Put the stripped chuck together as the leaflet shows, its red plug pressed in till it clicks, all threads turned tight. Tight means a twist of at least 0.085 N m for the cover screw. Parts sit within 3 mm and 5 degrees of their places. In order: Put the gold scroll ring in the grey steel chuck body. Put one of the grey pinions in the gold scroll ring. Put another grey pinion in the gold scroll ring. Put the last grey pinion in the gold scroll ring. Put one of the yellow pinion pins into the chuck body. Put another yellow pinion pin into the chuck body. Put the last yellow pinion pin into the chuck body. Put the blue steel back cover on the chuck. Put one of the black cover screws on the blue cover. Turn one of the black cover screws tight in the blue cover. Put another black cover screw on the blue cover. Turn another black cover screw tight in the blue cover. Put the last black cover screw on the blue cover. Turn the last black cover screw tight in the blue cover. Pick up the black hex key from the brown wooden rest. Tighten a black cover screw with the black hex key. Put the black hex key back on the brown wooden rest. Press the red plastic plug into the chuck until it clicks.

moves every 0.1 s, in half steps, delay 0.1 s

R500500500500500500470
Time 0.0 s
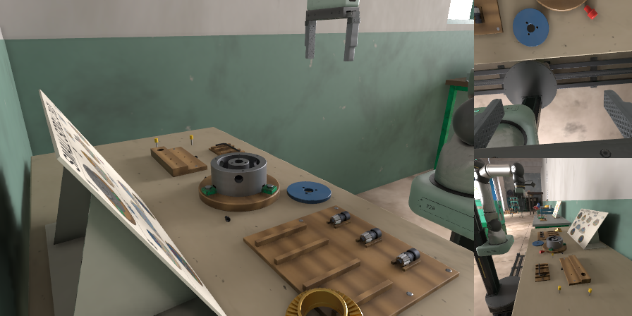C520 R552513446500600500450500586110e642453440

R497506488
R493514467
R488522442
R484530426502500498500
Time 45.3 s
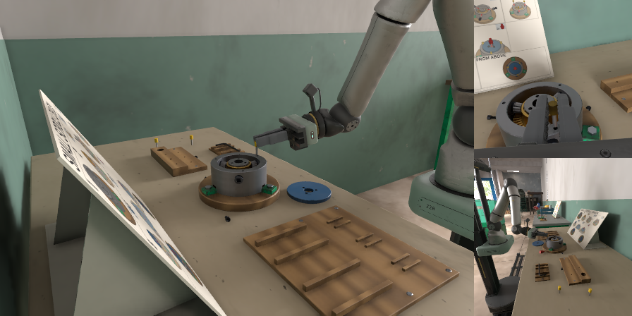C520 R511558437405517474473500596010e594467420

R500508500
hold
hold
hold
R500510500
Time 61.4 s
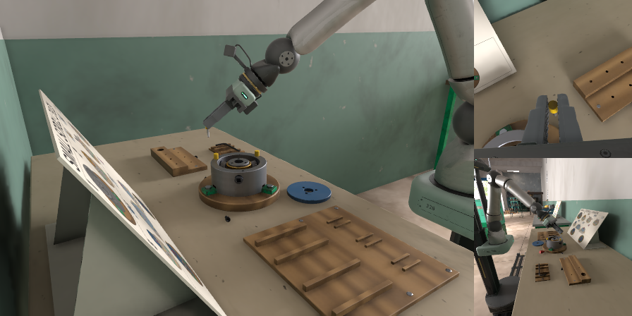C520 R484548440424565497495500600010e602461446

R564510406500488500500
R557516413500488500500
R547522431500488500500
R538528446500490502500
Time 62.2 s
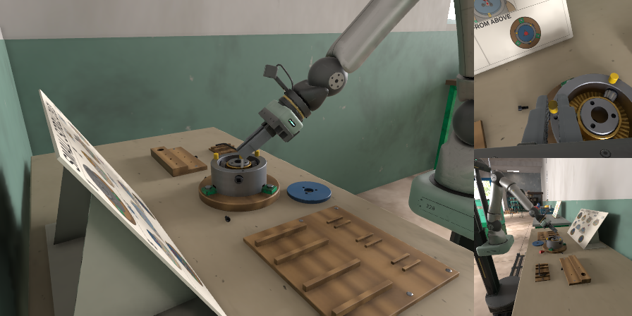C520 R502557414424564487483500599010e612458431

hold
hold
R500502500
R500504502500500498500
R500506502
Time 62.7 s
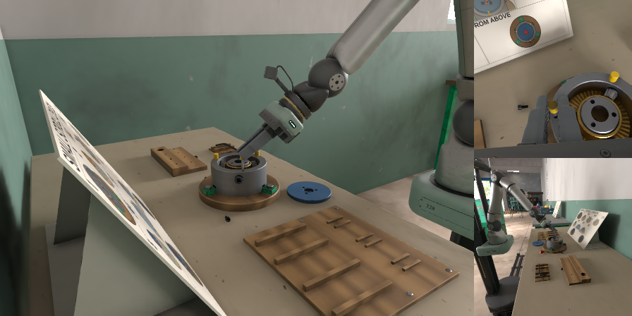C520 R502558414424564487483500599010e611458431

R500508500
R500508500
R500508500
hold
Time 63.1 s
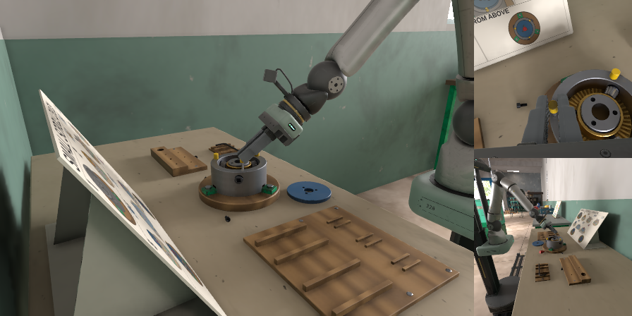C520 R502559414425565487483500599010e610458431

hold
hold
R500508500e495502491
R500518500e489506489
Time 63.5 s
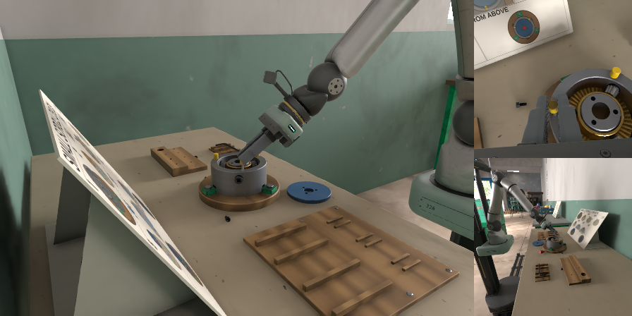C520 R502560414425565487483500599010e610458430

R500522500
R500520500
hold
R500504500
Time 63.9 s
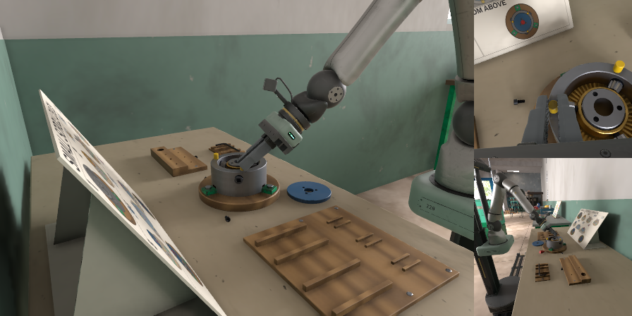C520 R502564414425565487483500599010e607460428

hold
hold
R500502500500500500512
hold
hold
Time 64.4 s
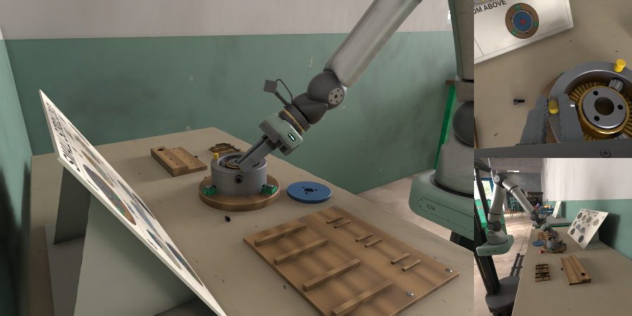C520 R502564414425564487483500599022e607460428

hold
R502488500500500498500
R504468502500500496500
R516464504501498488500
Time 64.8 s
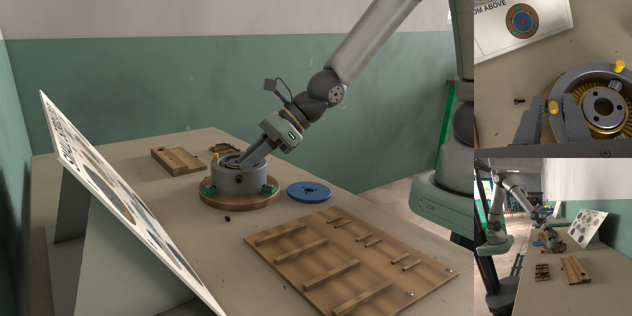C520 R502562414425565487483500599022e608460429

R529482507504498476500
R537494512505500470500
R551502513506500464500
R578516520507500452500
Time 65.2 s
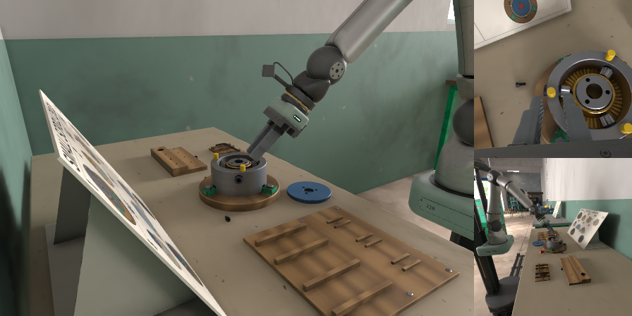C520 R509559416438578489483500598022e614457436

R598528524508498445500
R606536525508496443500
R598540522508498445500
R579540516507498448500
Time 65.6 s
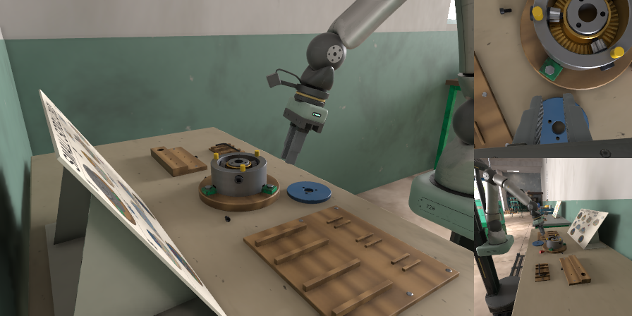C520 R527564421469595494481501598022e618456440

R555544514506498458500
R529546507504500476500
R514540503501500488500
R506522501
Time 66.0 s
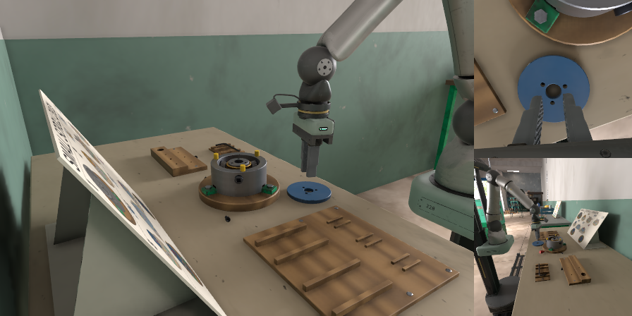C520 R540574424499600498481502598022e610458441

hold
hold
hold
R500500500500500500540
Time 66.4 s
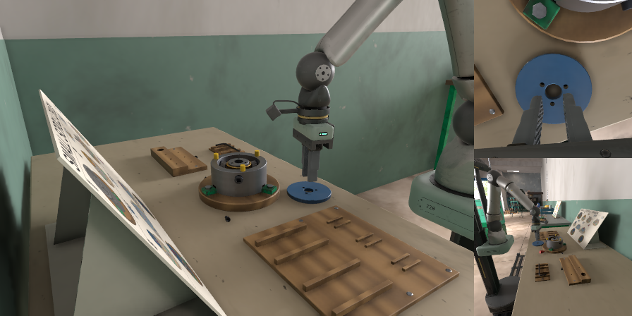C520 R541576424500600498481502598022e608459441

R500500500500500500540
R500500500500500500540
R500500500500500500540
R500500500500500500540
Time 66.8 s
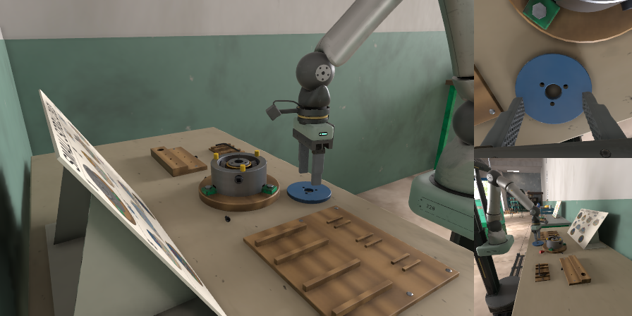C520 R541576424500600498481502598079e608459441

R500500500500500500516
hold
hold
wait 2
R500508500502500500500
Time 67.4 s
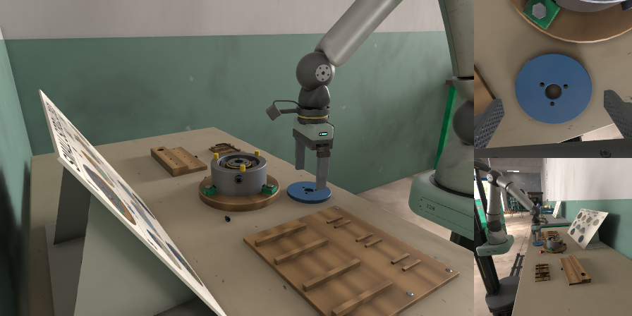C520 R541576424500600498481502598110e608459441

R500526500502502500500
R500540500502502498500
R500540500
R500530498
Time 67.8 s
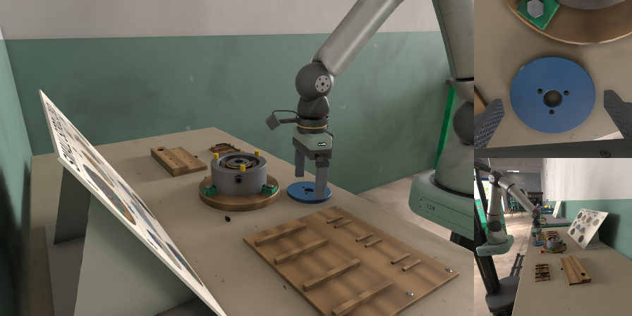C520 R541582424501600499482501598110e604460441

hold
hold
hold
hold
R500500500500500500460
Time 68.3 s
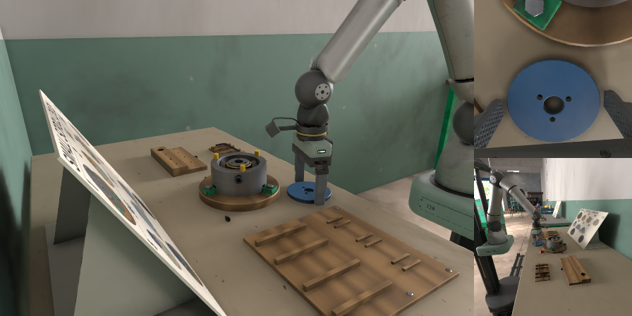C520 R541584424501600499482501598110e602462441

R500500500500500500460
R500500500500500500460
R500500500500500500490
R500492500500500500490
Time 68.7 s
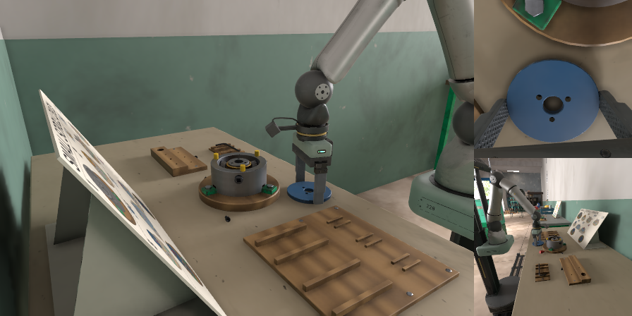C520 R541584424501600500482501598099e602462441

R498472500500502500490
R492446501500504502500
R480424502500510502500
R461410504500518500500
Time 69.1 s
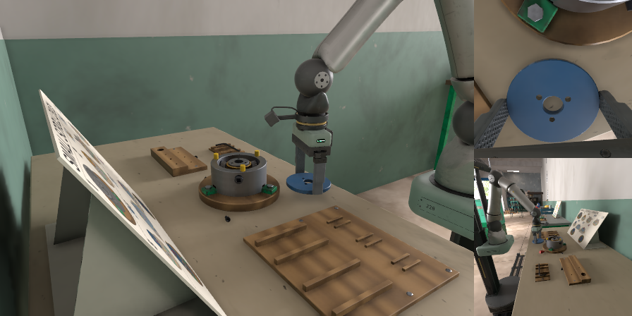C520 R539577424500600499484501599099e605460441

R443406506502524500500
R427412508502528500500
R411424509500530500500
R398444512500534500500
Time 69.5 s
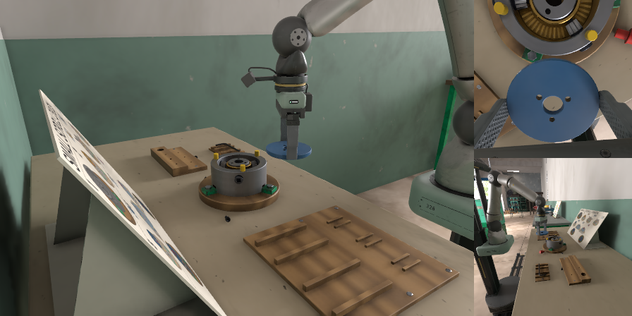C520 R528559425500600500501500600099e607459440

R398472512500534500500
R408498511500532502500
R431522509500528502500
R455534505500522502500
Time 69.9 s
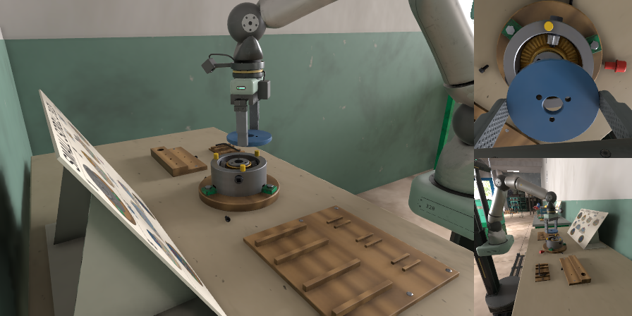C520 R507552428501600500526500597099e592467440

R478536502500512502500
R494528501
R500512500
hold
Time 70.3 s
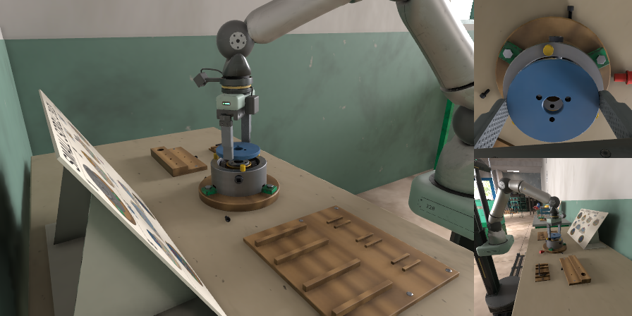C520 R500560428500600500536500593099e585471440

hold
R502498498
R502502498
R502510498500502500500
R502516500
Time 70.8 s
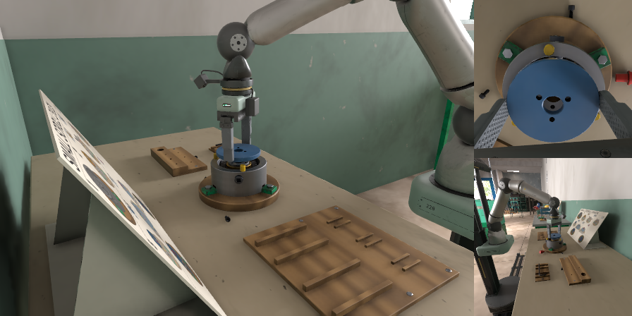C520 R501561428500600500536500593099e585472440

R500518500
R500516500
R500510500
hold
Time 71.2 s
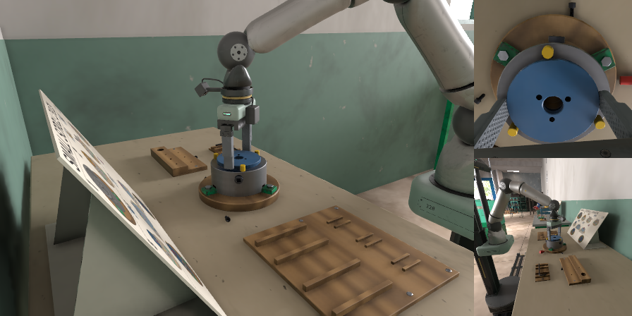C520 R501566428500600500537500593099e584472440

hold
R500500500500500500510
R500500500500500500509
hold
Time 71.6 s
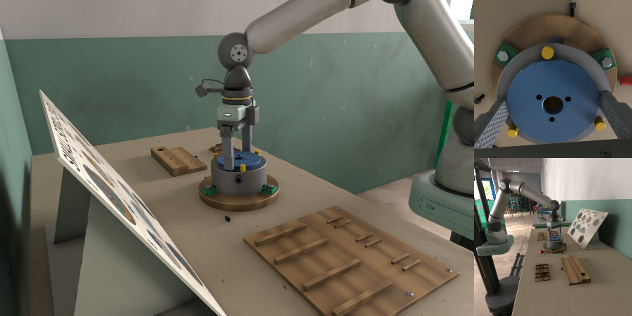C520 R501566428500600500537500593109e583473440

hold
R500496500
R498476502500500498500
R491458507
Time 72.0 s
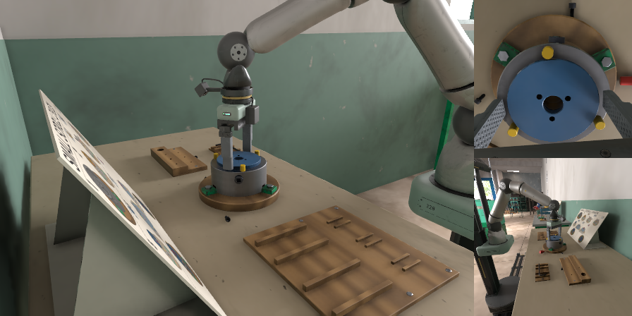C520 R501565428500600500537500593108e584473440

R467458529497504494500
R440472552495506487500
R423510566495506485500
R423546564495506487500
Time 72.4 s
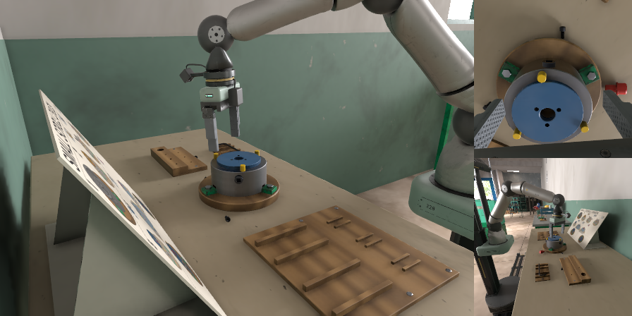C520 R491557436507600497539500592108e578477442

R438570554495506489500
R458576538497504492500
R478568518498504496500
R489556507
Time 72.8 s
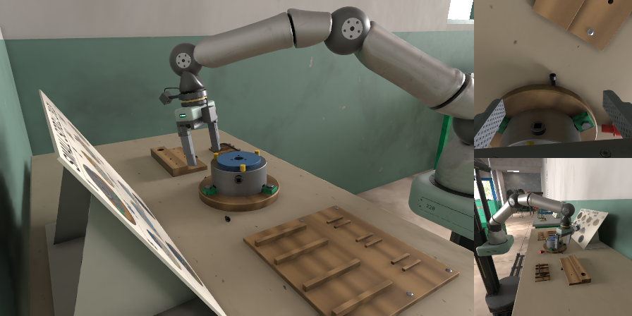C520 R480570445514599494542499591108e561498447

R498528504
hold
hold
R500500500
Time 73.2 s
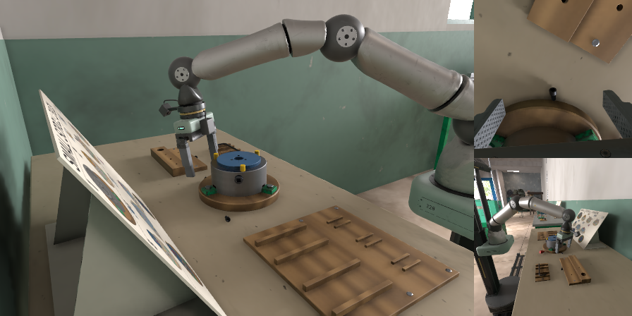C520 R479577446514599494543500590108e559502448

hold
R500510500500500500460
R500528500498500500460
R500538502498502500460
R500534502500502500460
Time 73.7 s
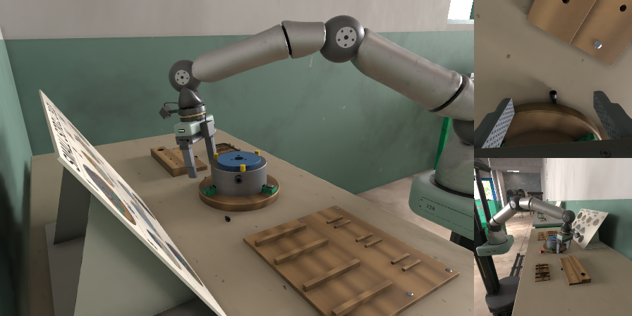C520 R479580446514599493543500590072e558503448

R500524500500500500460
R500512498500500500488
R500502500
hold
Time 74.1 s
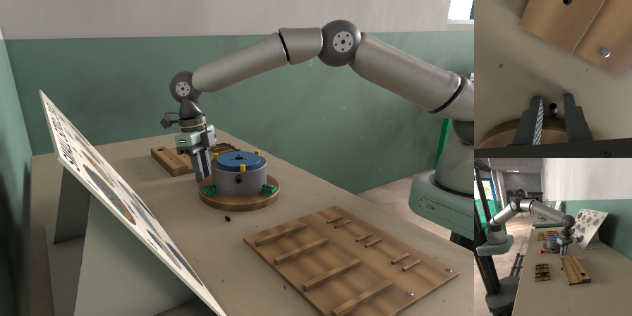C520 R479585447514599493544500590022e558504448

hold
R500500500500500500478
hold
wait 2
R500488500
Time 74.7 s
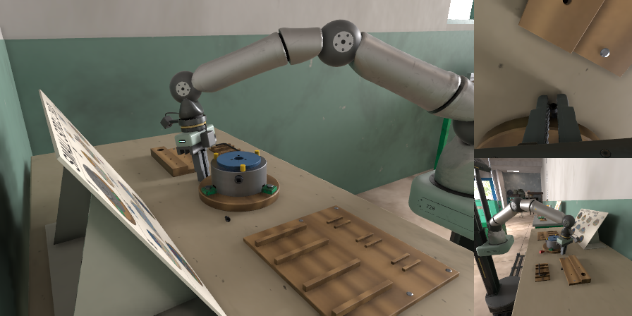C520 R479585447514599493544500590009e558504448

R500464498500498502500
R502438496499496510500e525454507
R505416492500492520500e548424507
R507400489499488532500
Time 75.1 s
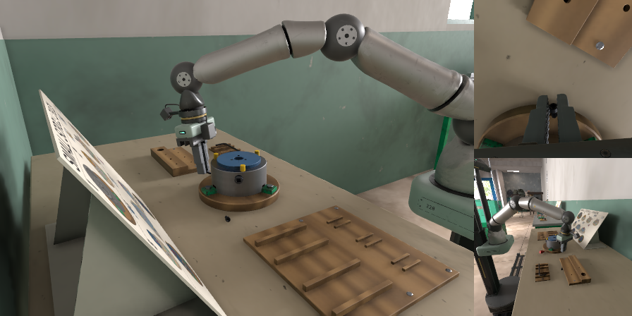C520 R479580446513599493543501590009e560499449

R510390479500486542500
R516386478501484548500
R523390470503482553500
R528406467506480557500
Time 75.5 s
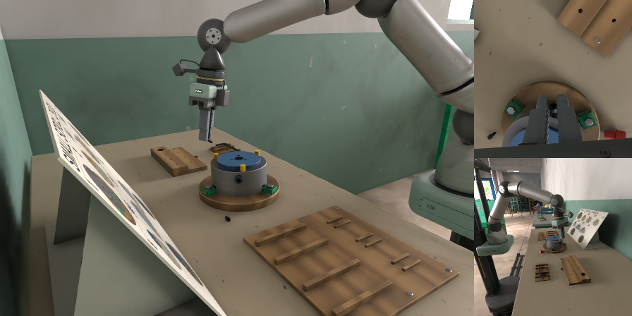C520 R480558443486599493533512594009e580476448

R532428461508480563500
R535462457511480566500
R536498460515482566500
R532530463515484566500
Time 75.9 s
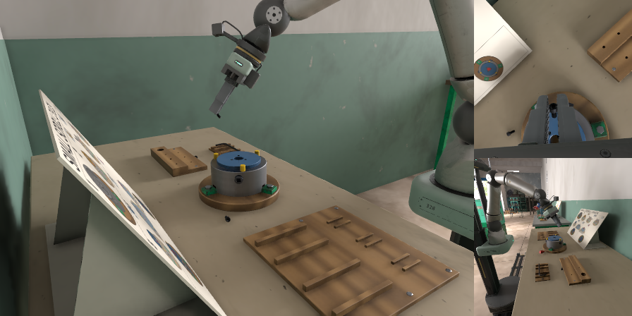C520 R488539434440580492508516598009e607459445

R527552469516486562500
R521560476515490552500
R514560483512494539500
R509554493507498525500
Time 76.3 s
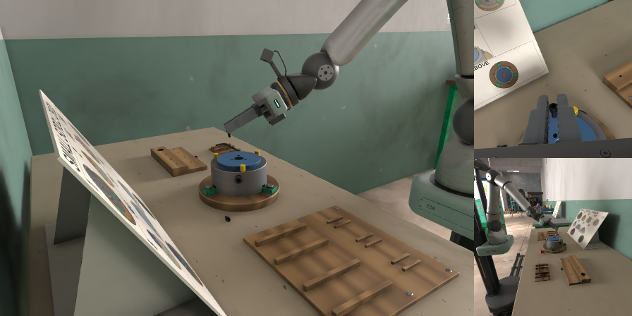C520 R494548427412546491492505600009e610458439

R504544496503500512500
R500528498
R500514500
hold
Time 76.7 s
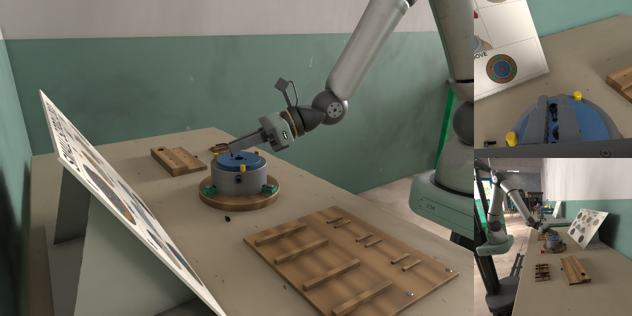C520 R496558426407536492491500600009e600462438

hold
hold
R498500500500500502500
R498504500
R500508500
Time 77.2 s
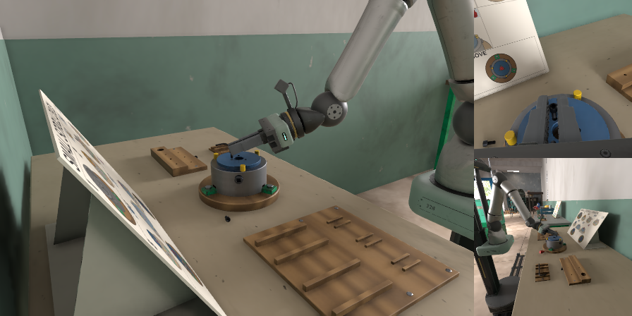C520 R496558426407535492491500600009e600462438

R500510500
R500512500
R500512500
R500508500
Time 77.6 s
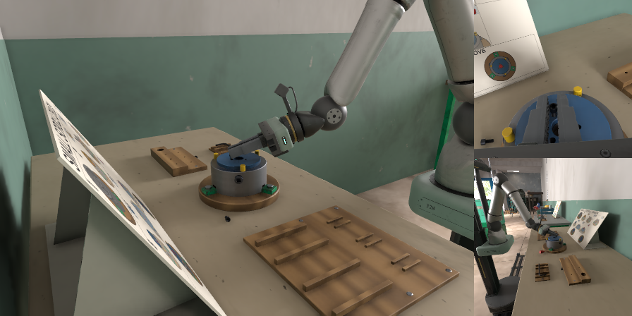C520 R496560426407535492491500600009e598463438

hold
hold
R498500500502500500510
R498500500502500500507
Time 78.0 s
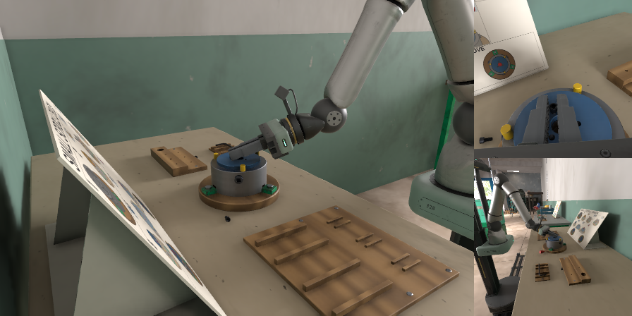C520 R496561426407535492491500600009e597464438

hold
hold
R500496500498500496500
R500486500499498490500
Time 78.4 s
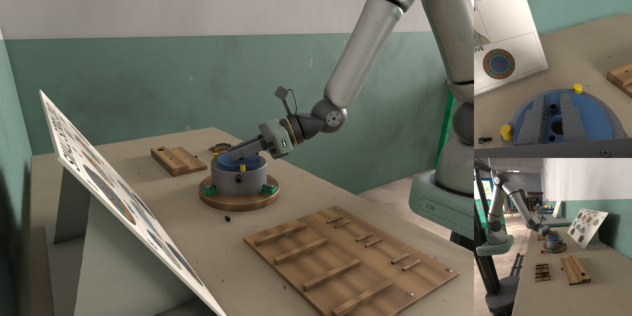C520 R496562426407535492491499600016e597464438

R502484500500498478500
R502494498502498458500
R502504498508494445500
R506506499516488441500
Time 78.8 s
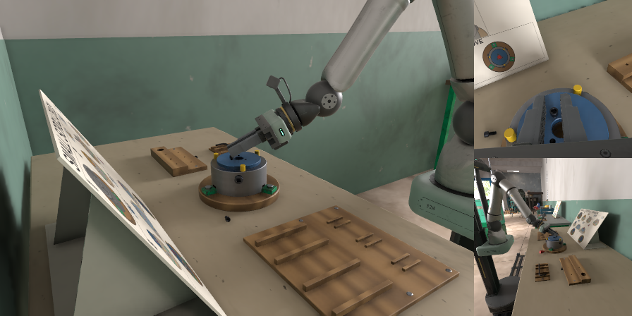C520 R496559426415551491490501600016e604460438

R508506501528474443500
R508506501540454446500e474512513
R508506505545438450500
R508504499545422456500
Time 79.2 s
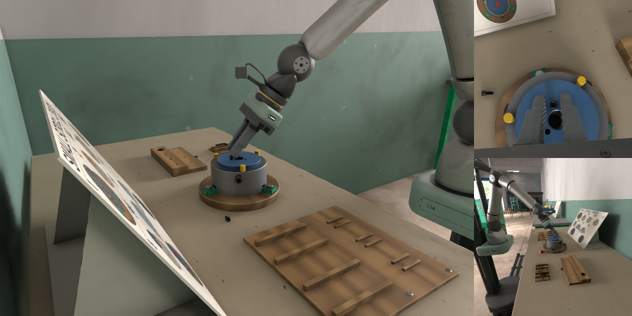C520 R497560426445583493468488594016e603461440

R508502503540416460500
R508502501532412459500
R506500499526408462500
R504500502517406470500
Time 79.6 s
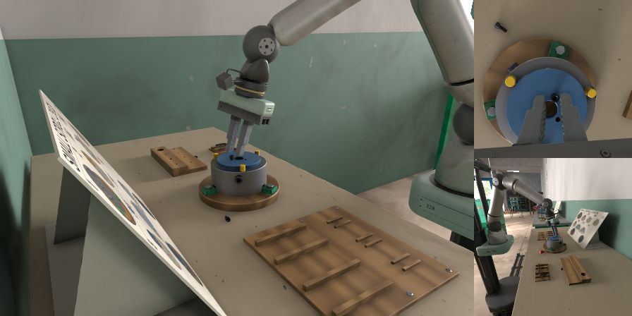C520 R498561426478598497415483550016e592467444

R502498500512404477500
R500498500508402485500
R498498500505402490500
R496498502502402496500
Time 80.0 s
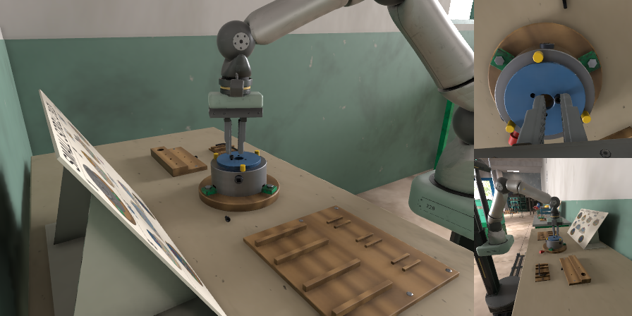C520 R499560426498600500402498478016e583473448

R496498500500400498500
R496500500500400500500
R496500500500400500500
R496500500500400500500e491516531
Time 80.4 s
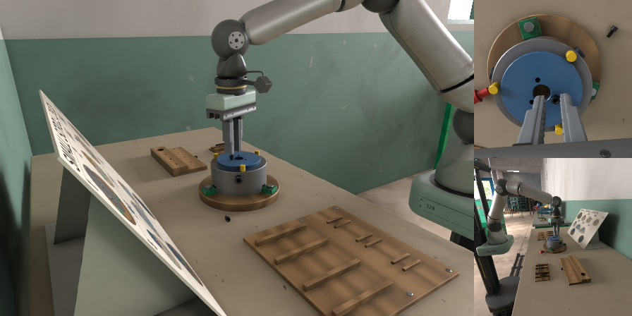C520 R498560426500600500445500417016e580476453

R496500500500408500500
R498502500500424500500
R498508498500446500500
R500518500500472500500
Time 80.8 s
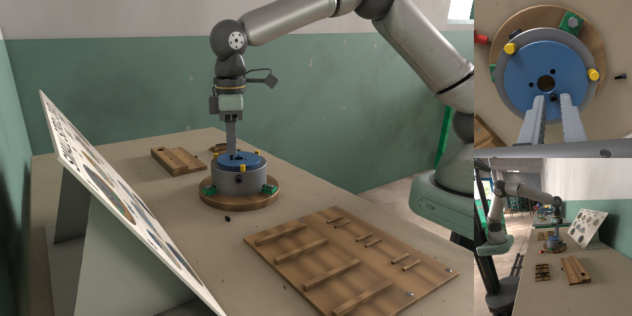C520 R497560426500600500510500400016e578479459

R500520500500490500500
hold
R500502500
hold
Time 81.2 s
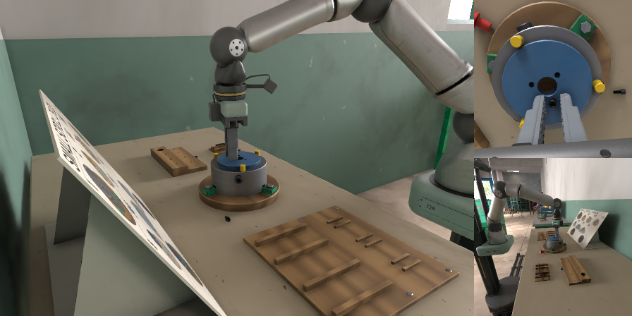C520 R497563426500600500523500403016e577481460

hold
R500500500500500500484
hold
hold
hold
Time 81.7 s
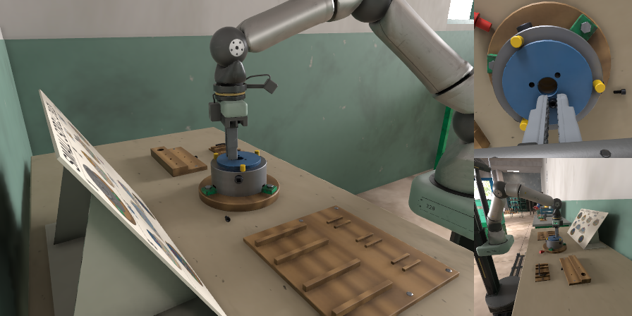C520 R497563426500600500523500403009e577481460

R500500500500526500500
R502500500500572500500
R502500500500602500500
R500500500500612500500
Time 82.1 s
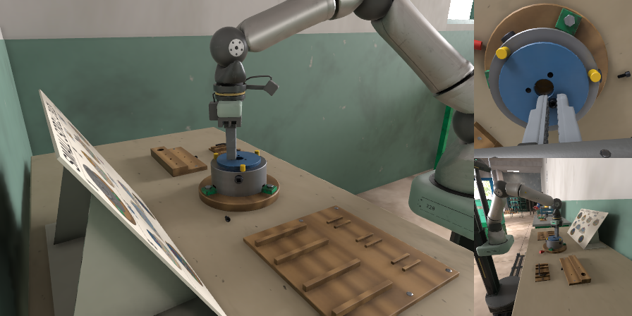C520 R497563426500600500487500401009e578480458

R500500500500612500500
R500500500500612500500
R500500500500614500500
R500500500500614500500
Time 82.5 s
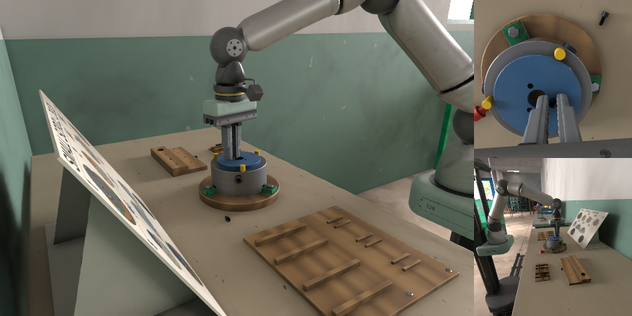C520 R497563426500600500416500445009e579477451

R500500500500612500500
R500500500500612500500
R500500500500612500500
R500500500500612500500
